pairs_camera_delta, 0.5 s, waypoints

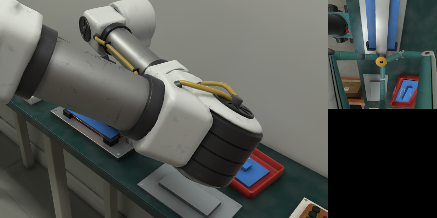R -81 61 916, -7 81 58, 94 -15 32, 23, tips 0 -19 166, 10 11 165, -15 11 165. Base. Camera 623, 6 -81 -58

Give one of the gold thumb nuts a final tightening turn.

position x=+0 y=+0 z=+0 rotation rx=+0.1 ry=+0.5 rz=+0.2 grip=+8 thumb thumb_x=+0 thumb_y=-5 thumb_z=+0 index index_x=+4 index_y=+3 index_z=+1 middle middle_x=-4 middle_y=+2 middle_z=+1 | base forward=+0 left=+0 turn_left=+0.0
